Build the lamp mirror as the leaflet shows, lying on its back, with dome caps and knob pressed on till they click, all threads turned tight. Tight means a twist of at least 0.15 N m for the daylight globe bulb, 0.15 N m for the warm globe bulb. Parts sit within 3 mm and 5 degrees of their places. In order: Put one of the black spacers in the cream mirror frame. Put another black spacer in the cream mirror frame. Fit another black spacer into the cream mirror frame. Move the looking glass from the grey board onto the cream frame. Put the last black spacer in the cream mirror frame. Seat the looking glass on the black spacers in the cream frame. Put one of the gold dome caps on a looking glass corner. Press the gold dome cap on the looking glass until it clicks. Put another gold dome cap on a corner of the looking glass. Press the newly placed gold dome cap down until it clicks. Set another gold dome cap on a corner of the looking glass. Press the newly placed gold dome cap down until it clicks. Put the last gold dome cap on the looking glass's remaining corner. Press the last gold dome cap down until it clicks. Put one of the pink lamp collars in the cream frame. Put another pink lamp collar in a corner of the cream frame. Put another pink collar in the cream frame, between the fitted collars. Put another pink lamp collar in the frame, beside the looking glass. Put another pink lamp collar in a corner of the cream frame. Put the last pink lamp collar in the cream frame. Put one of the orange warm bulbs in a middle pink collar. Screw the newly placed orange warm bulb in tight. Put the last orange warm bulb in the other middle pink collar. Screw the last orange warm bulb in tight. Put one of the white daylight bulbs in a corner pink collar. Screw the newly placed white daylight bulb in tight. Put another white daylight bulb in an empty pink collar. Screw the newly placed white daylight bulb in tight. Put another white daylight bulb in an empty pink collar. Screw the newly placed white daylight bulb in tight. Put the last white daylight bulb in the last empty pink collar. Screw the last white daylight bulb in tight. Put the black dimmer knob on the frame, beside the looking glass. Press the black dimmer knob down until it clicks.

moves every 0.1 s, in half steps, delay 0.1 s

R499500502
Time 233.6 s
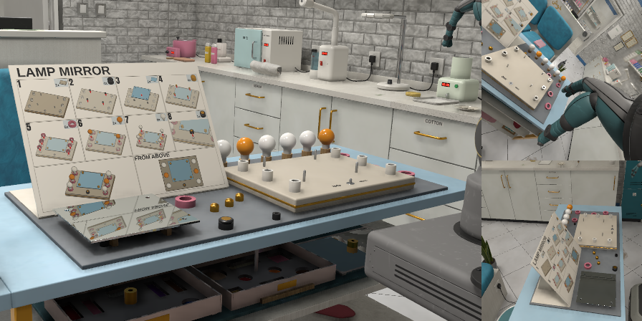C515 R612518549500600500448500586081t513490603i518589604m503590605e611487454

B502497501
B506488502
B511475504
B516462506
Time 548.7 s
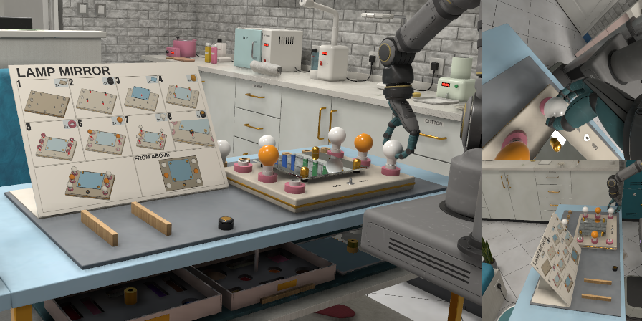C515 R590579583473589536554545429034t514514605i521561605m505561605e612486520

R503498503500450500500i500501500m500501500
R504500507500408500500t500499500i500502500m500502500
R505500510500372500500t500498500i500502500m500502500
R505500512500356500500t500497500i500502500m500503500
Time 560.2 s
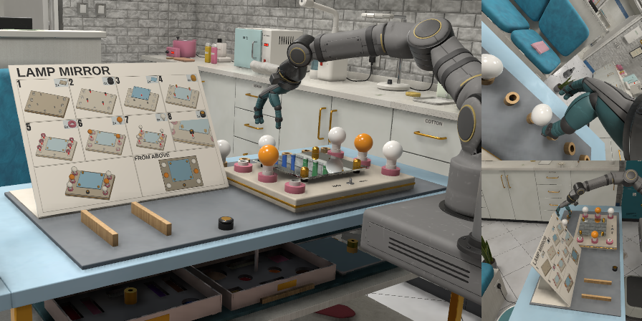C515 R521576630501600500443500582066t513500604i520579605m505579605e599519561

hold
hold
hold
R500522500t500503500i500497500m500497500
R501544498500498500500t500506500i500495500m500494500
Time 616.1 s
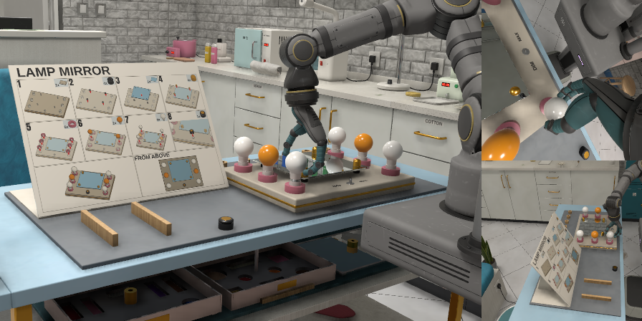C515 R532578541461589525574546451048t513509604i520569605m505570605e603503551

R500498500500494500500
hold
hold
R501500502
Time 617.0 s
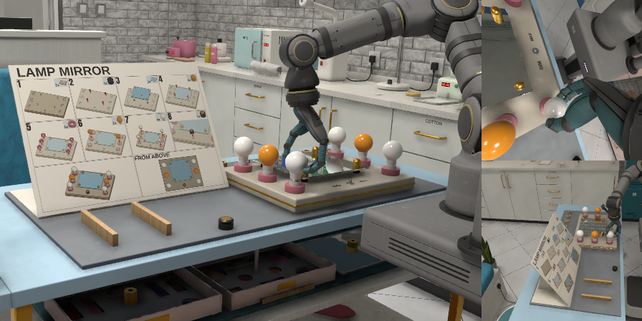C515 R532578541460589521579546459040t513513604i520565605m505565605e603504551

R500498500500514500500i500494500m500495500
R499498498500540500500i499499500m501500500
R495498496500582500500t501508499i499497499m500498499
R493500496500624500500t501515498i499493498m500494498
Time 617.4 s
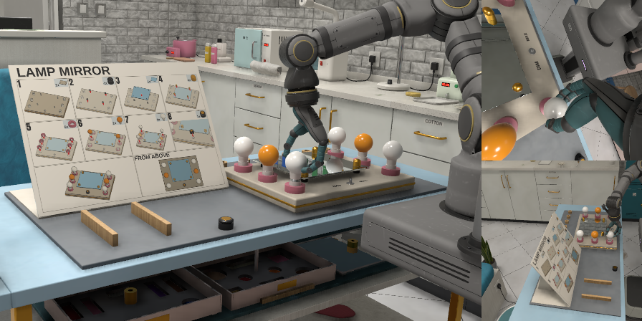C515 R532578541462589525575546452038t512512604i521562606m505562606e603504551

R489500495500648500500t502519497i499490498m499491497
R488500497499658502500t501517497
R488500499499660502500t502518496i498490498m500490497
R489500501499662502500
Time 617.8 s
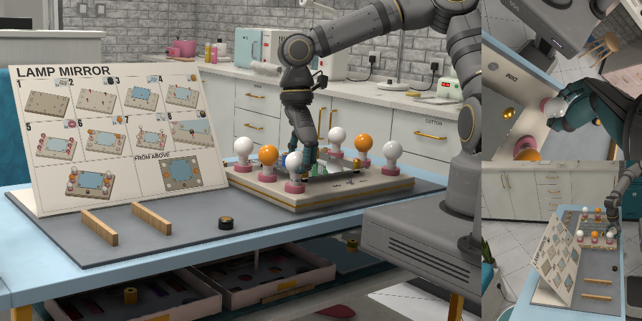C515 R531578541488589544525546415035t512514604i521561605m505561605e601499545

R489500503500662500500
R490498505500662500500
R491498510499662502500
R493498510499662502500
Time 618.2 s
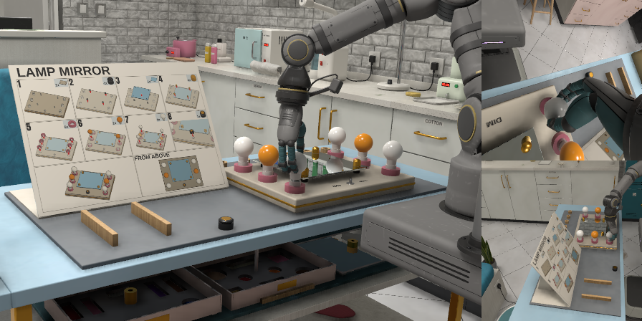C515 R530578541527589538450546427034t511514604i520561605m506561605e600494537

R496500513499662502500
R499498512500662500500
R502498513500660500500
R505498512500660500500
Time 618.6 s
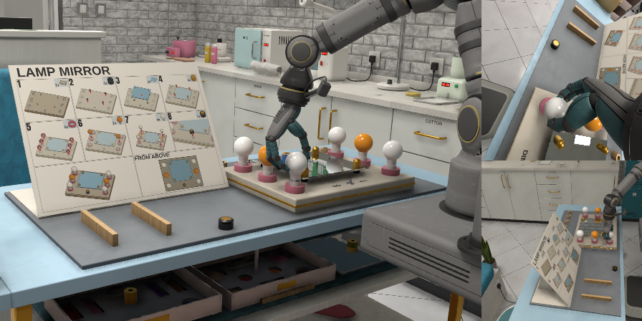C515 R530579541546589503412546493034t511514604i520561605m506561605e599489527

R507498511502660501500
R510500509502662501500
R512500508500662500500
R513500506500662500500t505518497
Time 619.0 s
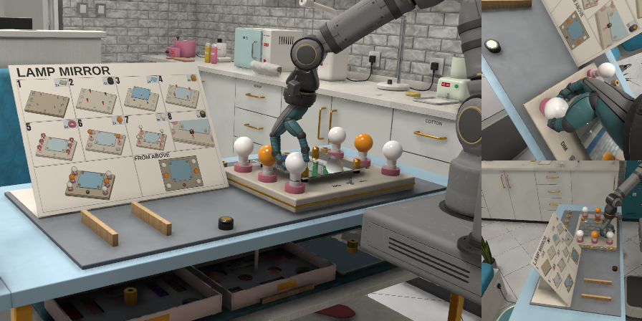C515 R530579542532589467438546564034t511514604i520561605m506562605e599487520

R514500502500662500500
R515500498501662498500
R514500496501662498500
R512500493501662498500
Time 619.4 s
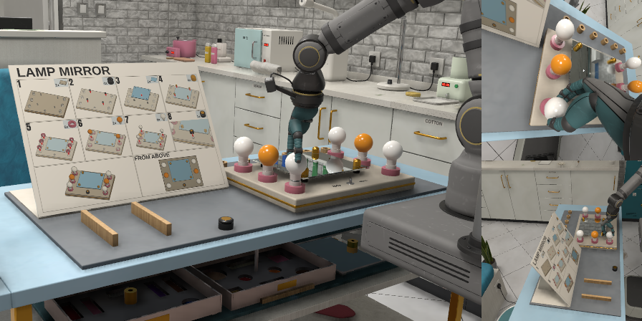C515 R531579542494589454510546588034t512515604i520561605m506562605e598486517

R511500491499660498500e489504509
R507500490499660498500e488504513
R505500489499660498500
R503500488499636498500
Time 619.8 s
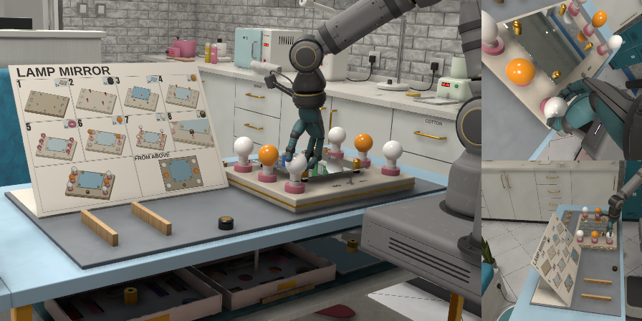C515 R532579542461589475575546548034t513515604i520562605m506562605e597487517

R502500492501588498500
hold
hold
R500500500498504499500
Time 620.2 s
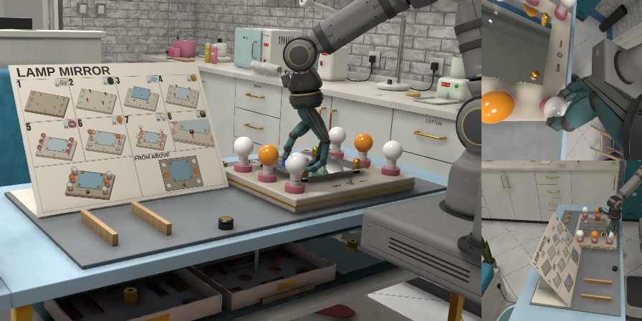C515 R532579541454589502589546498034t513515604i520562605m506562605e595487518

hold
hold
R501498502500496500500t500513497i499492498m499493498
R501498502500486500500t500505500i500497500m500498500
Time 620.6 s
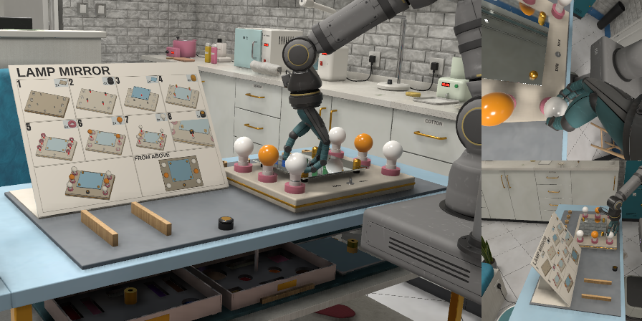C515 R532579541454589502589546496034t514515604i520562605m506561605e595487518

R500498506500448500500t500499500i500501500m500501500
R500498508500408500500t500499500i500501500
R497500512500374500500t500498500i500502500m500502500
R495500511500358500500t500498500i500502500m500502500
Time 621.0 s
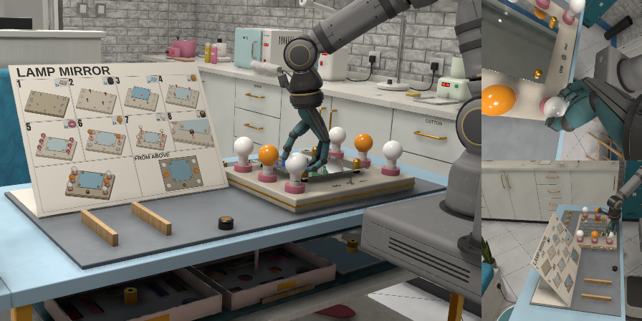C515 R532579541455589492588546515038t514513605i520564606m505563605e596487518

R493500510501352498500t500495500i500506500m500506500
R491498508502352499500t499496500m500506500
R492498506504350499500t499498500
R491498503504352499500i500501500
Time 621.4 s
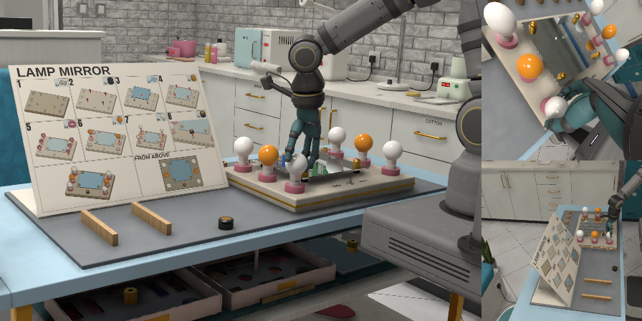C515 R531579542474589463552545573047t514509605i520569606m505568606e597487517

R491500502504350499500
R490500499502352501500
R492500500502352501500e510502515
R492500498500352500500
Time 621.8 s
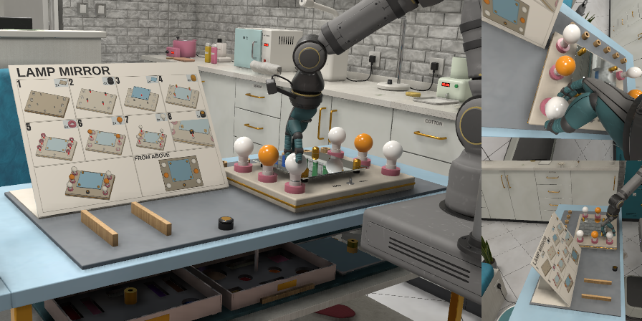C515 R531579542509590457482544588049t513509605i520570606m505570605e599486517

R493500496498352499500
R493498494497350497500
R494498492497350497500
R498498491499350498500
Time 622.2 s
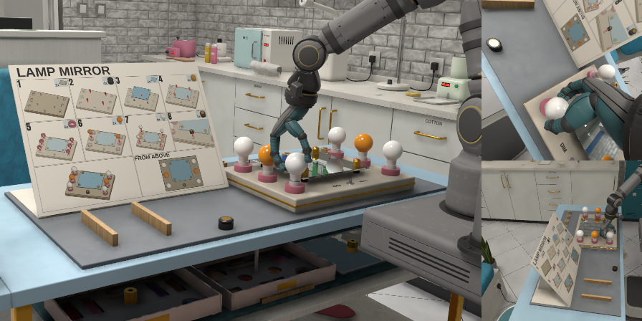C515 R530579541538590477424544548048t513509605i520570606m505570605e599487521

R500500492499352498500
R503500490500352500500e504520556
R505500491500352500500e505524560
R507498492500352500500
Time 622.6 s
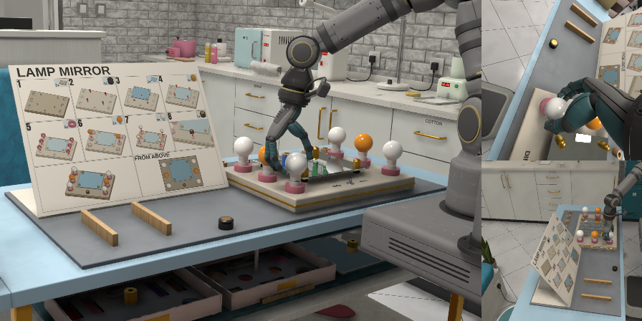C515 R530579541544589512414546477048t513509605i520570606m505570605e599490529

R510498495500352500500
R509498497500352500500
R511500497500350500500
R513500500500350500500
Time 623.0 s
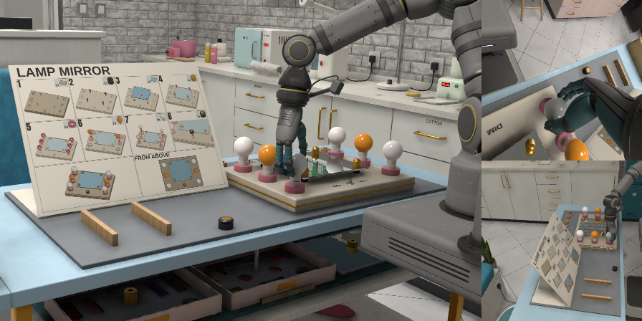C515 R531579540522589540457546422048t513509605i520570606m505570605e600494538

R512500501500352500500
R512498503500352500500
R510498507500352500500e506534543
R510500509500352500500
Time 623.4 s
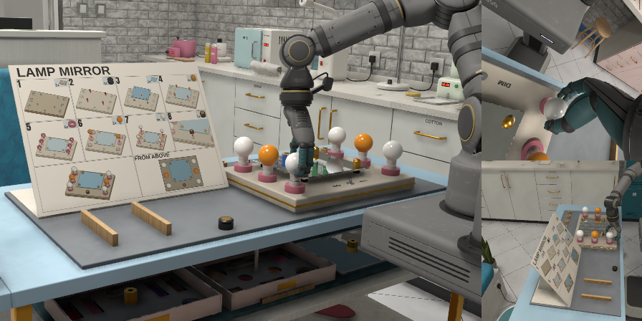C515 R531579540485589544528546416048t513509605i520570606m505570605e601498545

R509500511501352498500
R507500511501360498500
R504498507501398498500
R501500504500442500500
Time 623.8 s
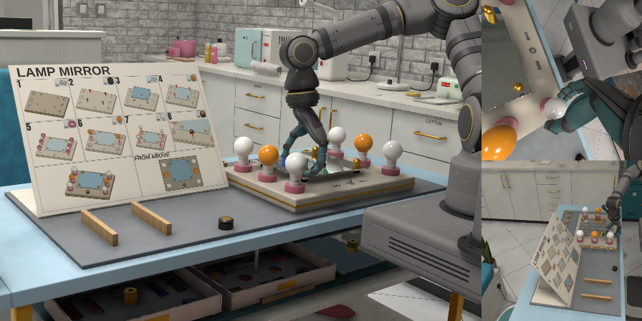C515 R532579541459589520580546462048t513509605i520570606m505570605e603503551

hold
R500500500
hold
R502498501500500500500
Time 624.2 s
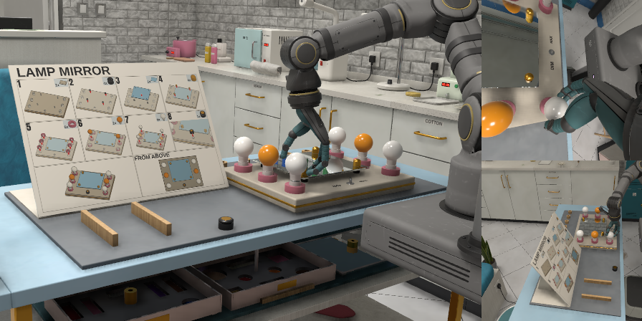C515 R532579541455589508587546484048t513509605i520570606m505570605e603505552

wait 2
Rt500505500i500495500m500495500
R499500502500502500500
R500500500500506500500t500505500i500495500m500495500
R500500500500508500500t500504500i500495500m500495500
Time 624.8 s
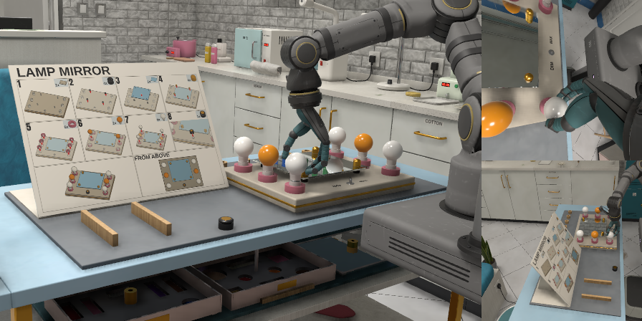C515 R532579541455589509587546484041t513512605i520566606m505566606e603505552

R502500501500512500500t500499500i500494500m500495500
R500500500500522500500i500494500m500495500
R499500498500560500500t500501500i499498500m500499500
R495498494500604500500t501510499i499496499m500497499
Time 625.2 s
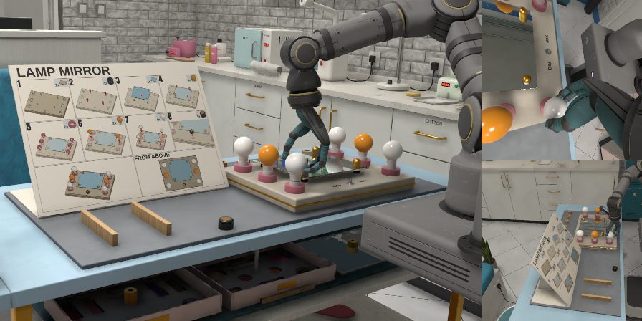C515 R532579541456589512586546476038t513512605i521561606m505562606e603504552

R492498491500640500500t501518497i499493498m500493498
R490498491500656500500t502522495i499490497m500490496
R490500493500660500500i499489497
R489498495499662502500t502521495i498488497m499488496
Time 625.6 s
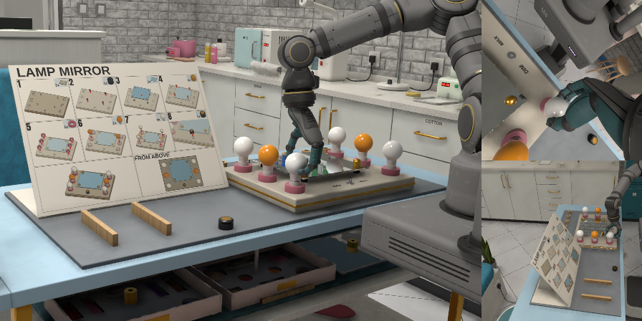C515 R531579541475589539549546426034t513515604i521561605m506562605e601501548

R488498499499662502500m499489497
R487498500499662502500t502522495
R489498503499662502500
R489498507500662500500e499472448
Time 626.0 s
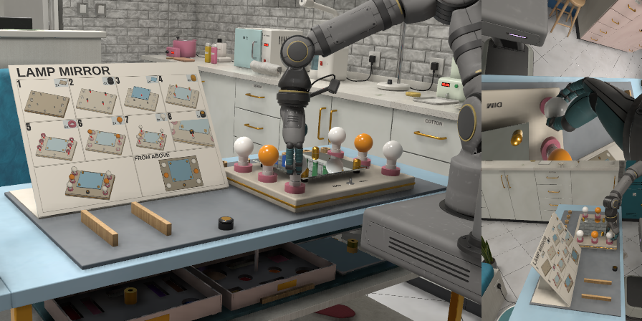C515 R531579541514589544473546416034t513514605i520561605m505561605e600495540

R491498510500662500500e497474447
R493498510500662500500e497476445
R497498512499662502500e497474441
R499498512501662502500e496476443
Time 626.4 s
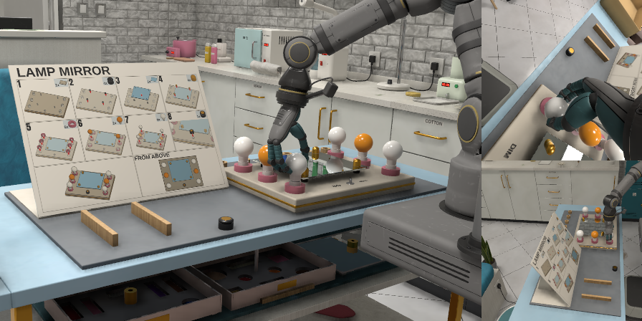C515 R530579541544588517418547468034t512514605i520561605m505561605e599491532

R502498513501662502500
R504498514500662500500
R507498512500662500500
R510498509500662500500
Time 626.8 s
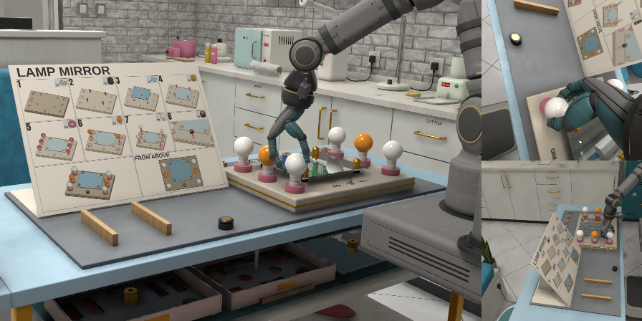C515 R530579542540589477423546544034t512515605i520561605m505561605e599488524

R512498508502662501500
R513498506502664501500
R514498502500662500500
R515498500501658498500
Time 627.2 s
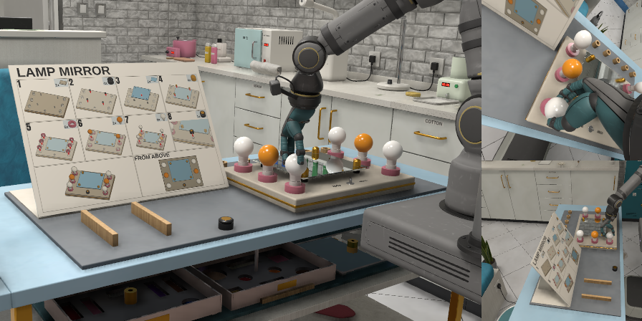C515 R531579542507589455486546588034t512515605i520561605m505562605e598486518

R513498498501634498500
R509498497501608498500
R507498496501586498500
R507498496501576498500t506521495
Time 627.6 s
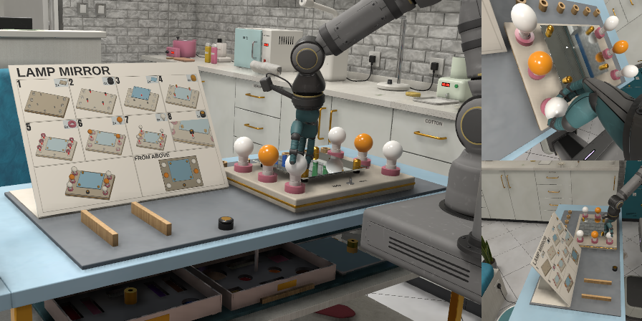C515 R531579542475589462547546575034t510515604i521561605m505562605e597486517

R507498496498572499500
R507498496498568499500
R506498495498556499500
R506498495499542498500t509521495m500488496
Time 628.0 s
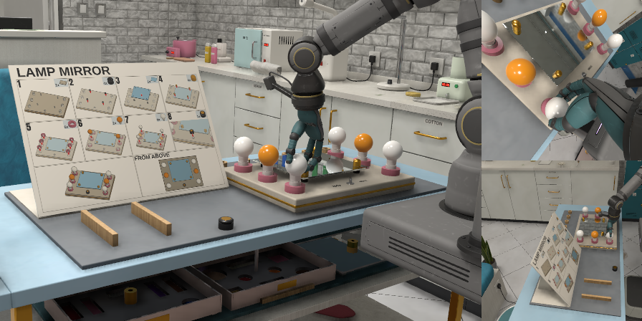C515 R531579542462589474572546552034t509516604i521561605m505562605e596487517

R505498497501532498500
R503498497500526500500
R501498502500494500500t511521495i497488497
R499498502
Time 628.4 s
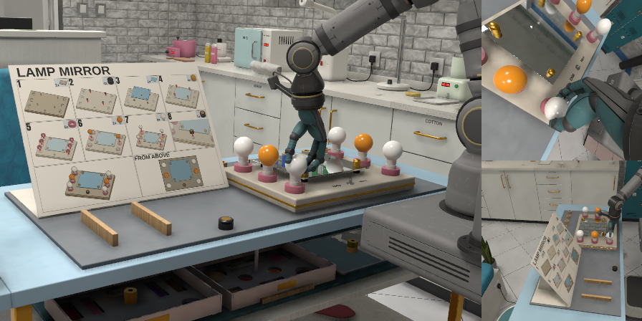C515 R532579542458589481580546538033t508516604i521561605m506562605e596487517

hold
Rt512521494
hold
Rt508514498i498491499m499492498
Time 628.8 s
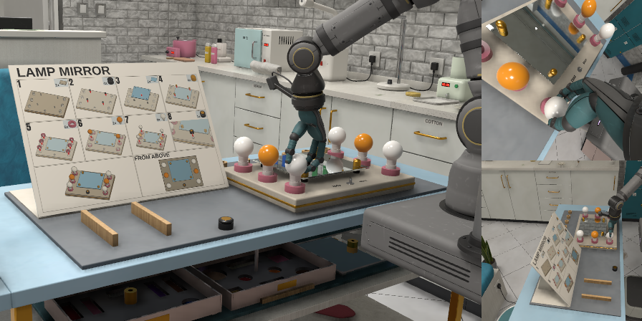C515 R532579542460589478577546545034t511516604i521562605m505562605e596487517

Rt501503500i500498500m500498500
R501496502t499499500i500501500m500501500
Rt499499500m501501500
R501490502t500498500i500502500m500502500
R501474502t500498500i500502500m500502500
R500454500t501494500i499507500m500506500
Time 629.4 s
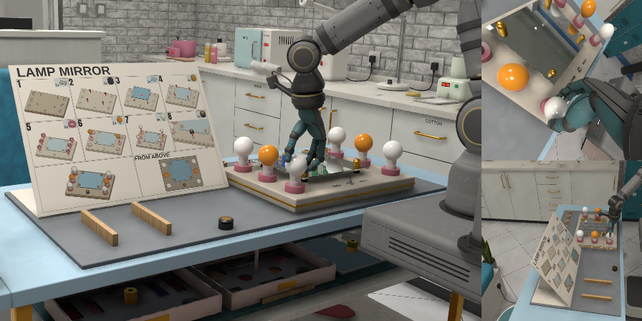C515 R532579542460589478577546544039t510513604i521564606m505565606e596487517

R495432496500492500500t502491500i499511499m500510499
R488422490501476496500t502493500i498510499m500509498
R475428480504448493500t502496500i499504500m500505499
R462444468510422488500m500501500
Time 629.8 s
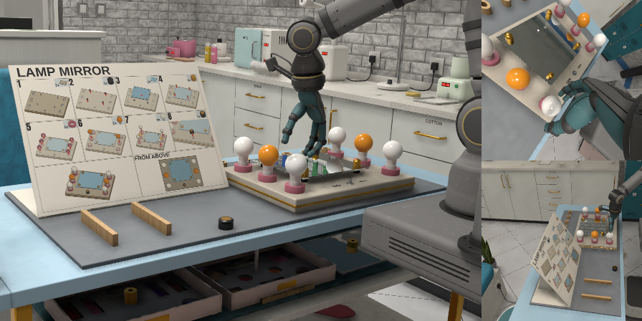C515 R531569541462589476575545549058t511506604i520576605m505575605e599486514

R448466456514400487500i500498500m500498500
R444482450516388488500i500498500
R441492445519382491500
R441496445521380494500
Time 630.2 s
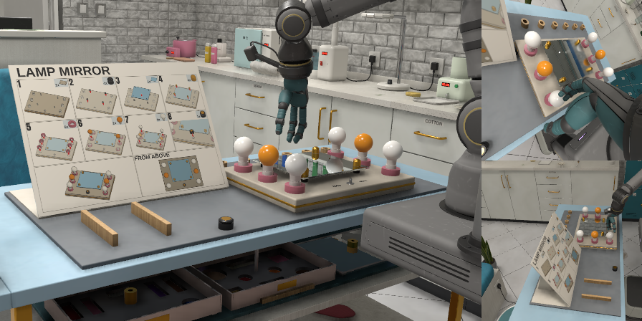C515 R523563534484593468541536584057t512505604i520574605m505574605e597486513

R442498443521380498500
R442498443520382502500
R444498442521382506500
R444498442521382508500
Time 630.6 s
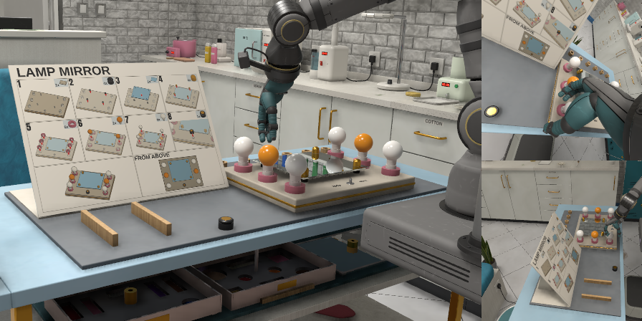C515 R515563525505597475481525595057t512505604i520573605m505574605e595486512

R446498442519380512500
R448500443516380515500
R449506445513380519500
R451520446511384520500
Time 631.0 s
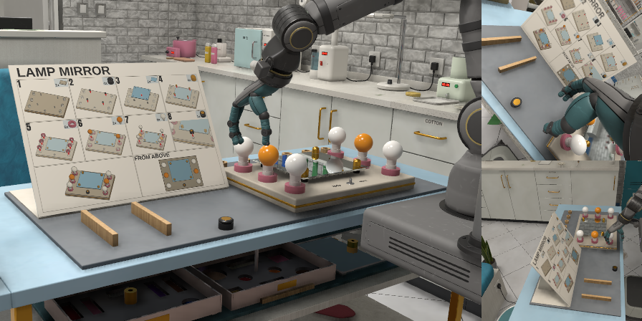C515 R506563516510599491425513564057t512505604i520573605m505574605e596486511

R454548451507394519500
R462580460503410518500e459520555
R472606473500436513500
R484614483499460510500
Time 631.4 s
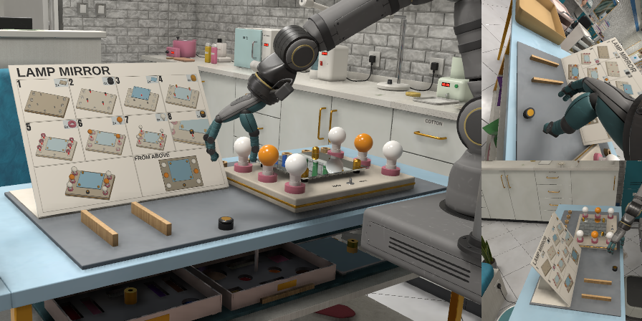C515 R499571508503600500401503513057t512505604i520573605m505574605e594487514

R492602491498480506500
R499578496
R502544501
R503520503
